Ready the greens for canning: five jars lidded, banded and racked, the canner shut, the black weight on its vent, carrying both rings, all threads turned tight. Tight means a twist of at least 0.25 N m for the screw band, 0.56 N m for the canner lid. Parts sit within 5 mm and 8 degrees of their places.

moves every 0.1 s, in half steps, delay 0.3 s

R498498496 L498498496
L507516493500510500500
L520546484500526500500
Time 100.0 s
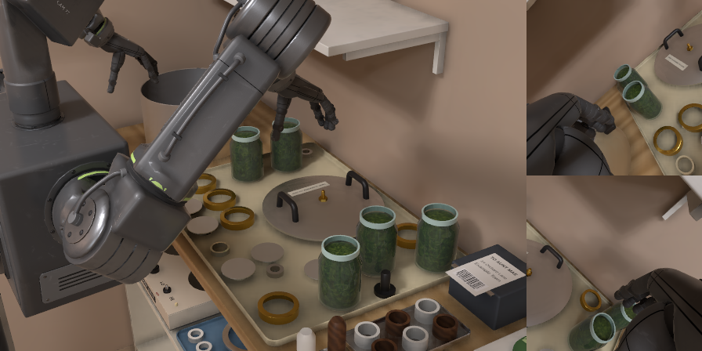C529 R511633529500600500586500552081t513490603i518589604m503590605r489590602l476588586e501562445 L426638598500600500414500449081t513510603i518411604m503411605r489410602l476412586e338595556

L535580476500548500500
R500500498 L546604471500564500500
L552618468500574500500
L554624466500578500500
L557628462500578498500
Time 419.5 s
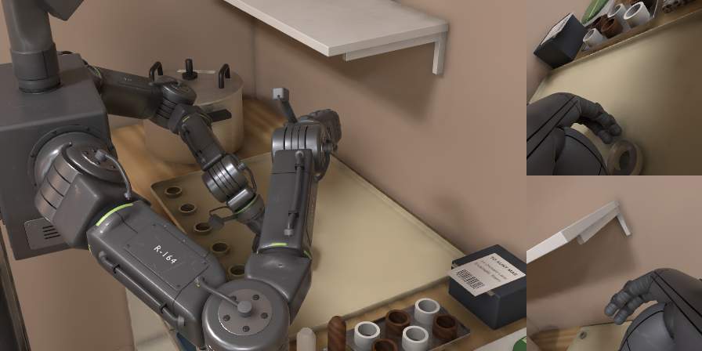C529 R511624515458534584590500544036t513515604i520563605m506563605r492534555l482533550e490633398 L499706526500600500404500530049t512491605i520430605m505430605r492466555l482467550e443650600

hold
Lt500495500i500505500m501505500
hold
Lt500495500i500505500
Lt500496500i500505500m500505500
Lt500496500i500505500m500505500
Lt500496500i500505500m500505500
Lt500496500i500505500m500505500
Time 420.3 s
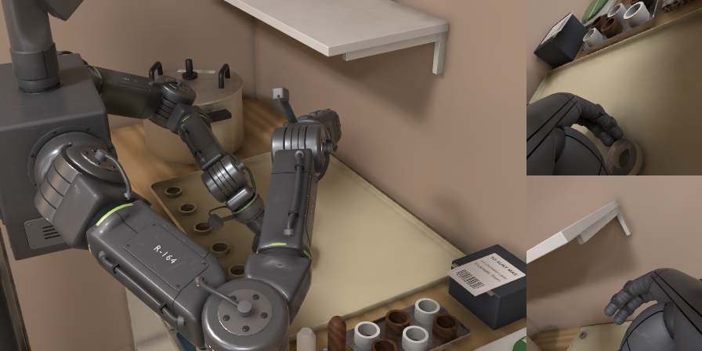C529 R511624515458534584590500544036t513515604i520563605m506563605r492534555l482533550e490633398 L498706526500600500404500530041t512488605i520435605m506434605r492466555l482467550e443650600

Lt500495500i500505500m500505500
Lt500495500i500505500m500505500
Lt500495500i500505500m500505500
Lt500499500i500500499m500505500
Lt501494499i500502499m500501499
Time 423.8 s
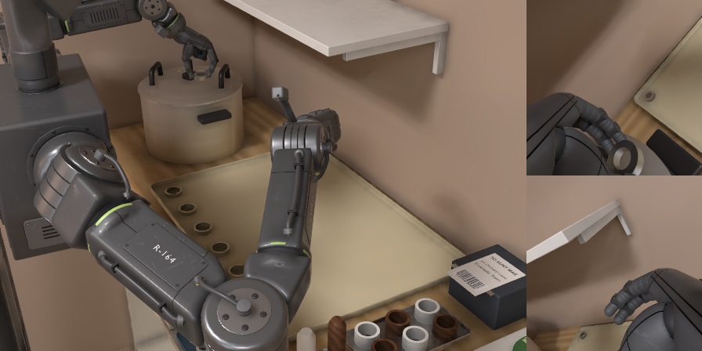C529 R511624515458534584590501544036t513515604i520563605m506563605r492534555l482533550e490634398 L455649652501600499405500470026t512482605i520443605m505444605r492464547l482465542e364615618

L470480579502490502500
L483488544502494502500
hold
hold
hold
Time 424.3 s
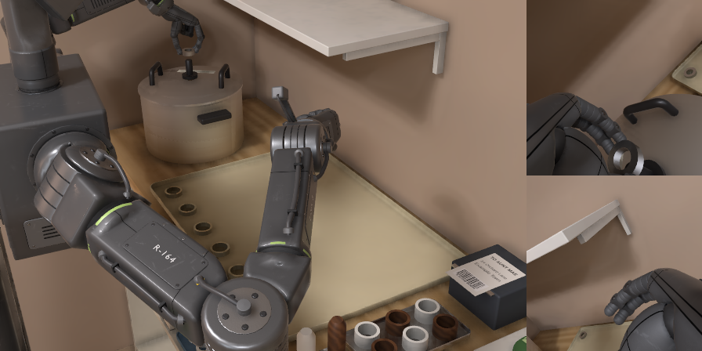C529 R511624515459534584590501544036t513515604i520563605m506563605r492534555l482533550e490634398 L447644674500600499408500462026t512482605i520443605m505444605r492464547l482465542e369615620

hold
L500498498t500487497
L500500498
L502510498
L502522496
L502532496
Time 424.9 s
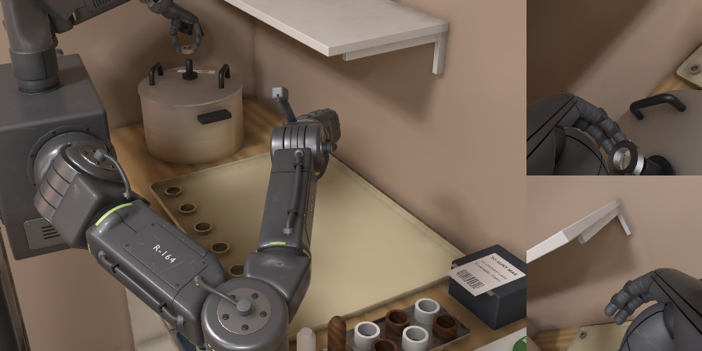C529 R511624515458534584590501544036t513515604i520563605m506563605r492534555l482533550e490634398 L447644674500600500408500461026t512482604i520443605m505444605r492464547l482465542e370615620

L500536496
L498538496
L498540498
L498540498
L498538498
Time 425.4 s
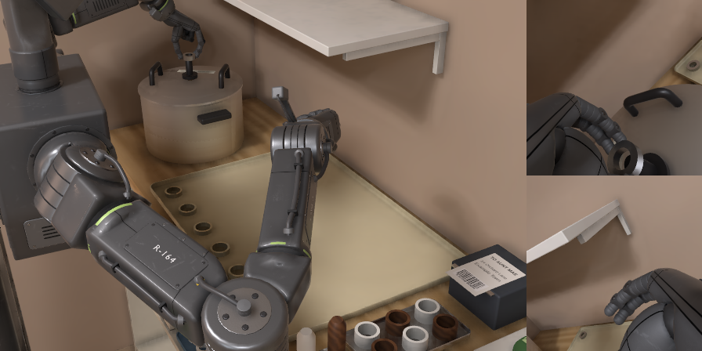C529 R511624515458534584590501544036t513515604i520563605m506563605r492534555l482533550e490634398 L448650674500600500408500461026t511482604i520443605m505444605r492464547l482465542e369615620

L498532498
L498526498t503487498
L498518498
hold
hold
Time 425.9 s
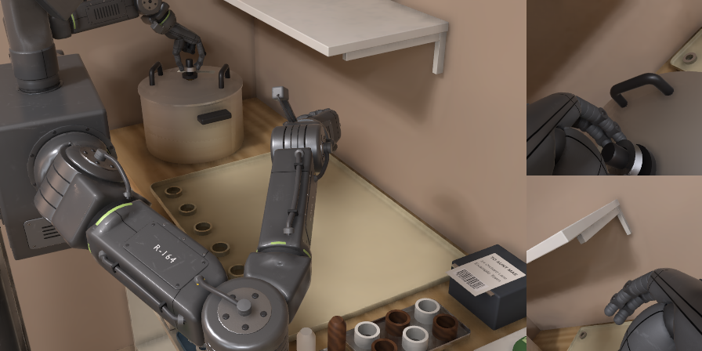C529 R511624515458534584590501544036t513515604i520563605m506563605r492534555l482533550e490634398 L447658674500600500408500461025t511482604i520443605m505444605r492464547l482465542e368615619

hold
L498500498500504500500t502490498i499506499m500503499
L498500498500506500500t501497500i500502500m500501500
L498500498500506500500t500501500i500499500m500499500
L498496498i500499500m500498500
L498476498500498500500t500501500i500498500m500497500
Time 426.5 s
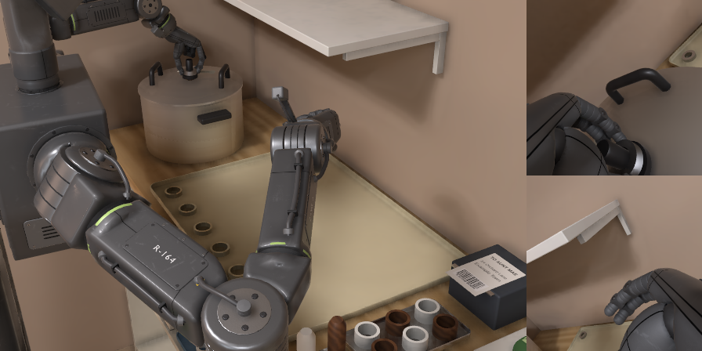C529 R511624515458534584590500544036t513515604i520563605m506563605r492534555l482533550e490634398 L447659674500600500407500462026t512482605i520443605m505445605r492464547l482465542e369616619

L501452494500494500500t500502500i500497500m500497501
L507428479500490500500t500505500i500494500m500493501r500500501l500501501
L517422456500490500500i500493500m500492501r500501504
L538440420500484500500t500502500m500493500r500501503l500502504
L560468388500480500500r500501506
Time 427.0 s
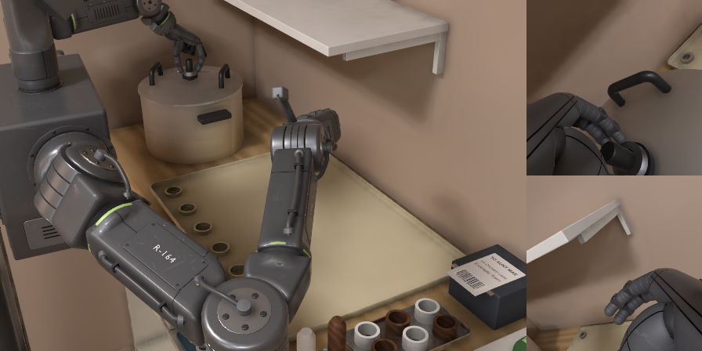C529 R511624515458534584590501544036t513515604i520563605m506563605r492534555l482533550e490634398 L448655674500600500407500462031t512485605i520440606m505442605r492464547l482465542e368615619

L578500370500474500500l501501505
L592524370500470500500r500501504
L604552389500464498500r500500502l501500503
L613574417500460498500
L619594452500458498500t501500500l500500501e617526532
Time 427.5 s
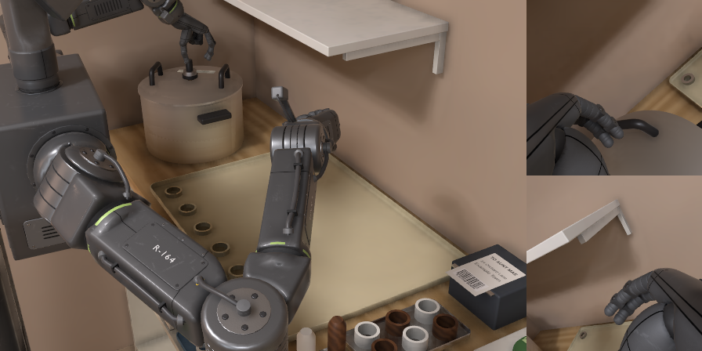C529 R511624515458534584590500544036t513515604i520563605m506563605r492534555l482533550e490634398 L458647656499600500413500451041t512488605i520434606m505434605r492466554l482467548e369615620

L623604478500458498500e632532526
L623608499500458498500e645538515
L624608509500460498500e653542504
L627608515500462498500
L627604517502462498500
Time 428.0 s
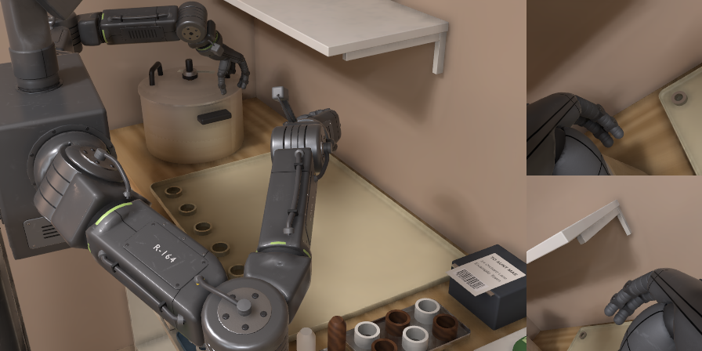C529 R511624515459534584590500544036t513515604i520563605m506563605r492534555l482533550e490633398 L481664643499600500430500429041t513488605i520434606m505434605r492466555l482467550e391620625

L625600517502464498500
L617592516502468498500
L601580516502474498500
L581566514502480498500
L551542510502486498500
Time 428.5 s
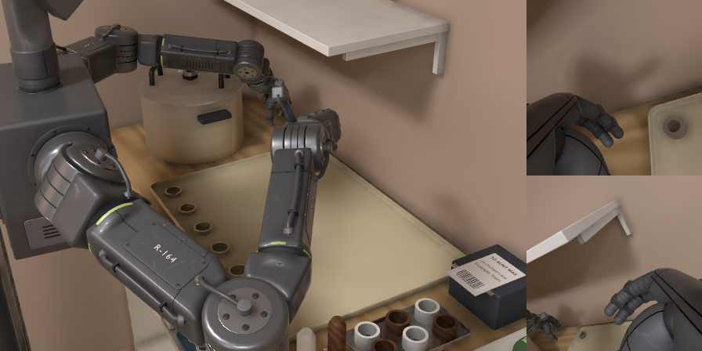C529 R511624515459535584590501544036t513515604i520563605m506563605r492534555l482533550e490633398 L507685646500600499451499413041t513488605i520434606m505434605r492466555l482467550e423630620

hold
hold
hold
L498498502500500500500
hold
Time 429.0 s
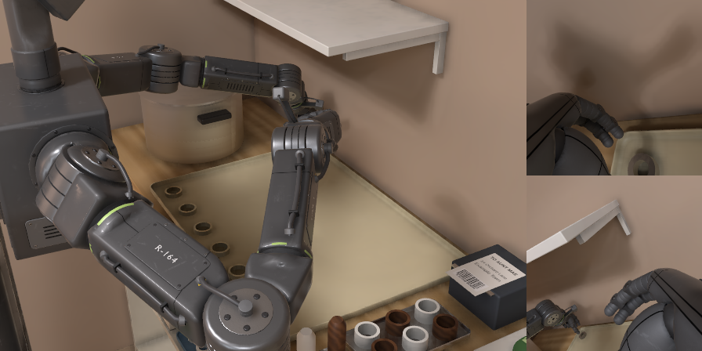C529 R511624515459534584590501544036t513515604i520563605m506563605r492534555l482533550e490633398 L520696648500600500461500408041t513488605i520434606m505434605r492466555l482467550e438635611

hold
hold
L494512497t500504500i500496500m500496500
L492526497
L492540497
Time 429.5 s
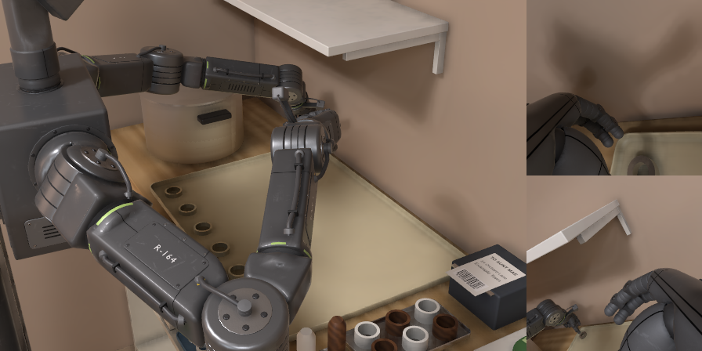C529 R511624515458534584590501544036t513515604i520563605m506563605r492534555l482533550e490633398 L521696649500600500461500408041t513488605i520434606m505434605r492466555l482467550e438635611

L494544497
L496542498
L496534498
L498520498
hold
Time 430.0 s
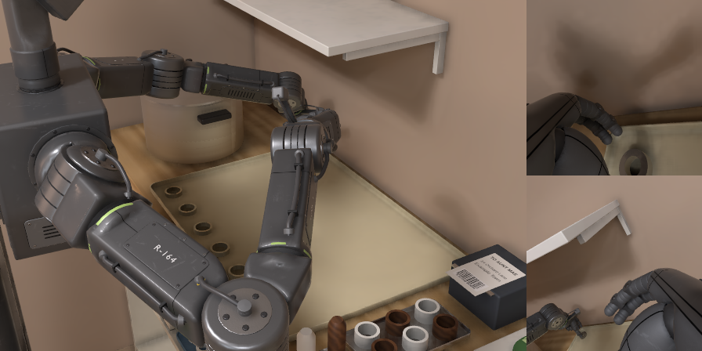C529 R511624515458534584590501544036t513515604i520563605m506563605r492534555l482533550e490633398 L520702648500600500461500408049t513492605i520430606m505430605r492466555l482467550e439639609

hold
hold
L498500500t500500499
hold
Lt500496500i500505500m500505500
Lt500495500
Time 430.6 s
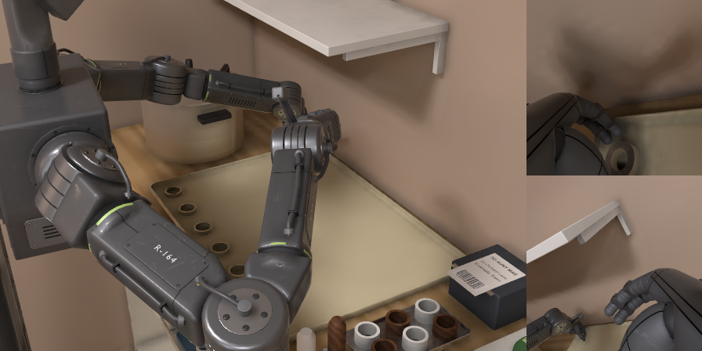C529 R511624515458534584590500544036t513515604i520563605m506563605r492534555l482533550e490633398 L520706648500600500461500408049t513492604i520430606m505430605r492466555l482467550e439640608

Lt500495500m500505500
Lt500496500i500505500m500505500
Lt500496500i500506500m500505500
Lt500496500m500505500
Lt500496500i500506500m500505500
Lt500496500i500507500m500505500
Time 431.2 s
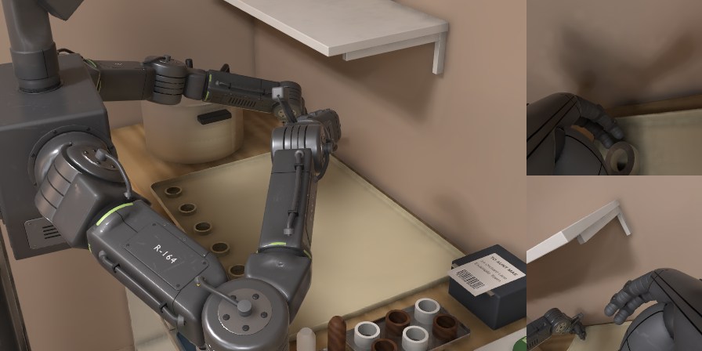C529 R511624515458534584590500544036t513515604i520563605m506563605r492534555l482533550e490633398 L520706648500600500461500408037t513486604i520436606m505438605r492466555l482467550e440640608

Lt500496500i500507500m500505500
Lt500501500i499507500m500499500
hold
Lt500494499i499504499m500503499
Lt501487498i499505498m500506498r500500498l500500498
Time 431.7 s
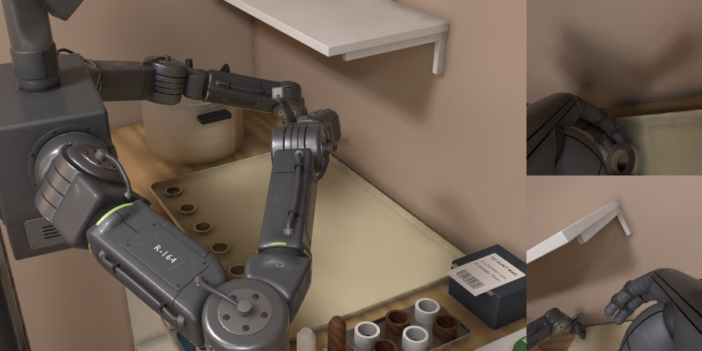C529 R511624515458534584590500544036t513515604i520563605m506563605r492534555l482533550e490633398 L520706648500600500461500408029t513484605i520444606m505442606r492466555l482467550e440640608

Lt501484497i499505498m500508498
L494490497t501487497r500500497l501500498e500490504
L490472497500502500500t501487497i500506498l501499498e488480515
L478446497500504500500t500490498i500505499r500500498
L460424495500508500500t500492499i500504499m500506498r500500498l500500498
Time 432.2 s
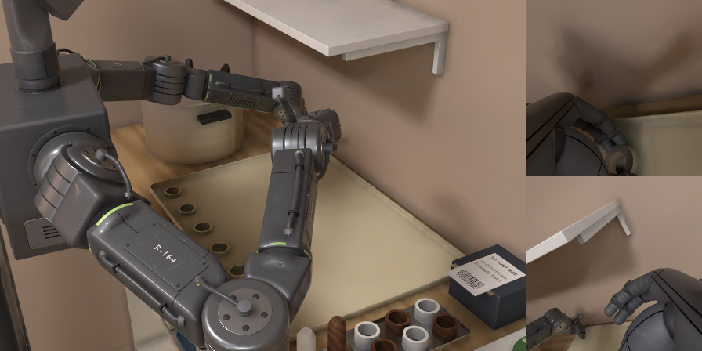C529 R511624515458534584590500544036t513515604i520563605m506563605r492534555l482533550e490633398 L520706648500600500461500408025t513482604i520446605m505443605r492466553l482467548e439640608

L436408492500510500500t500491498r500500498l500500498
L411396487498514500500t500489498i499504499m500507498r500500498
L391390483498518500500t501488498i499505499r500500498l500500498
L378390477498520500500t501487497r499500498
L372388475500522502500l500499499
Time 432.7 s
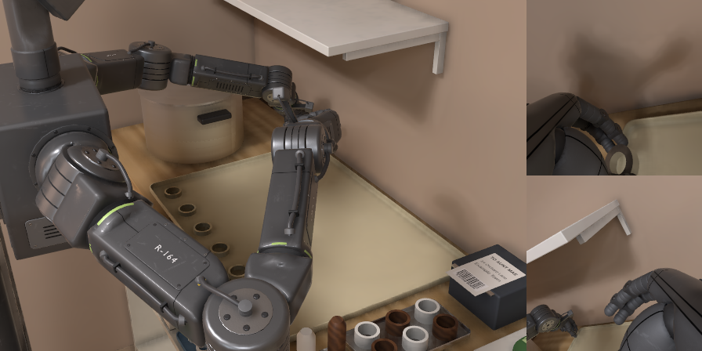C529 R511624515458534584590500544036t513515604i520563605m506563605r492534555l482533550e490633398 L512692647500600501456501410025t513482604i520446605m505443605r492466550l482466545e426632618

L370388473500522502500r500499498l500499499
L370388476500522502500m499508497r500499499
L369388480498522502500
L369390497498522502500
L371394517498524502500
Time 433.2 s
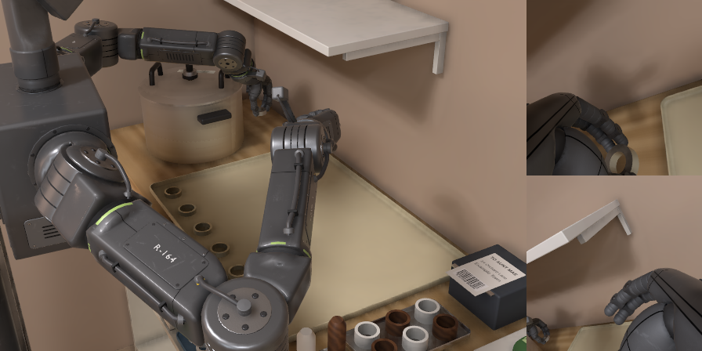C529 R511624515458534584590501544036t513515604i520563605m506563605r492534555l482533550e490633398 L487670643501600501444501417025t513481604i520446606m505442606r492465548l482465543e397622625

L376406548498526502500
L384418579500526502500
L397436603500524500500e432492476
L411454618500520500500e459500485
L430472617500516500500
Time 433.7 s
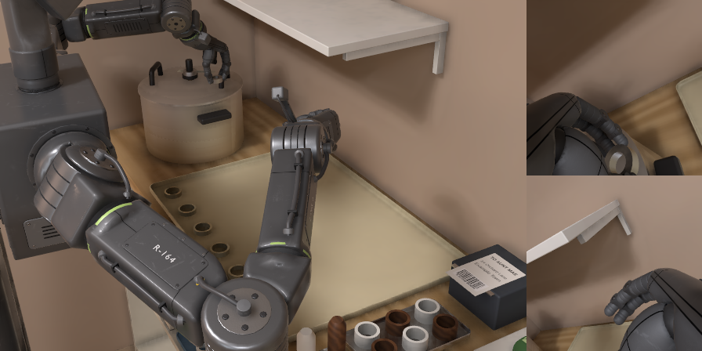C529 R511624515458534584590500544036t513515604i520563605m506563605r492534555l482533550e490633398 L462650649500600500431500428025t513482604i520446606m505443605r492465548l482465543e371615620

L445484606500514500500
L462490580502510500500
L478494546
hold
hold
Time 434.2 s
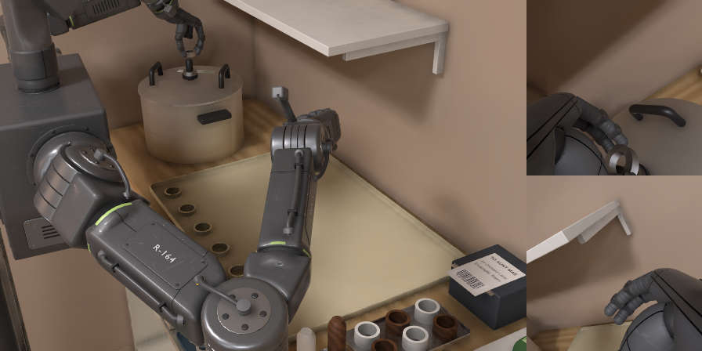C529 R511624515459534584590501544036t513515604i520563605m506563605r492534555l482533550e490633398 L448644671500600499423500437025t513481604i520446606m505443605r492465548l482465543e367615619

Lt500492499i499503499m500506498r500499499
hold
hold
hold
hold
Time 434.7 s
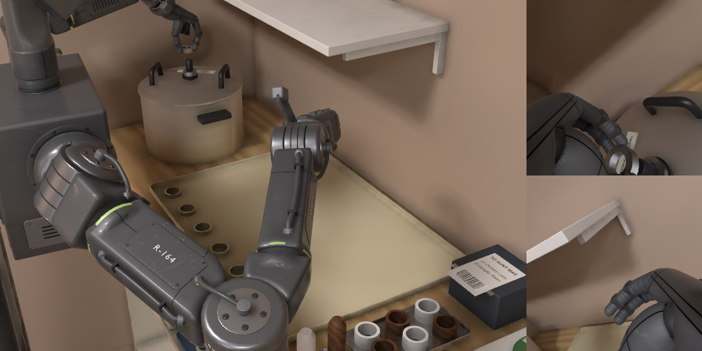C529 R511624515458534584590501544036t513515604i520563605m506563605r492534555l482533550e490633398 L447644674500600500422500437025t513482605i520446606m505443605r492465547l482465543e368615619

L501496494
hold
hold
L498498496
hold
hold
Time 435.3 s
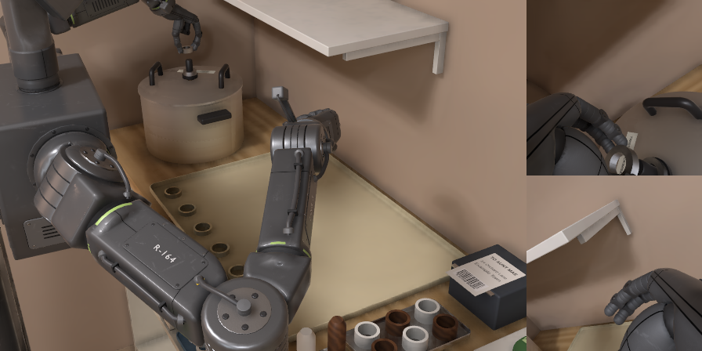C529 R511624515458534584590501544036t513515604i520563605m506563605r492534555l482533550e490633398 L448644673500600500422500437025t513482605i520446605m505443605r492464547l482465543e368615619

L500510496
L504524496
L504534496
L502538498
L498540498
L498538498
L498534496
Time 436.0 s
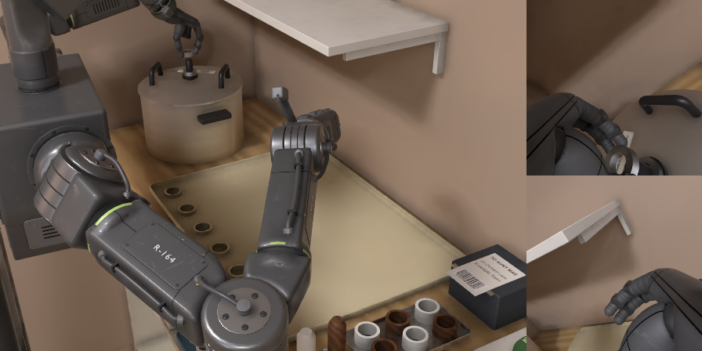C529 R511624515458534584590501544036t513515604i520563605m506563605r492534555l482533550e490633398 L448648673500600500422500437025t513482605i520446605m505443605r492464547l482465543e367615619

L498530496
hold
L498508498
hold
hold
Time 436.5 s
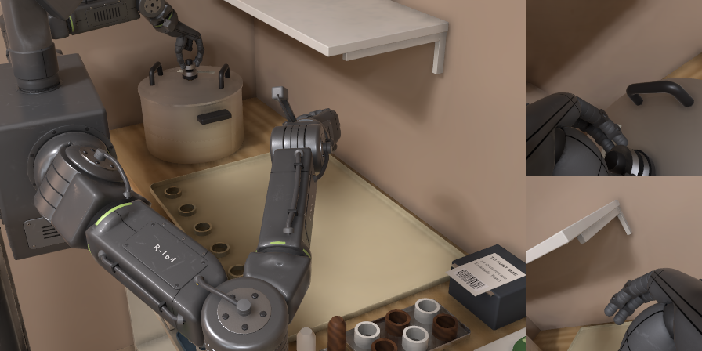C529 R511624515458534584590501544036t513515604i520563605m506563605r492534555l482533550e490633398 L448655673500600500422500437025t513482605i520446605m505443605r492464547l482465543e367615619

hold
L498498498500504500500t500495499i500501500m500503499
L498498498500508498500t501500500i500501500m500501500
Lt500501500i500499500m500499500
L498494498t500502500i500498500m500498500
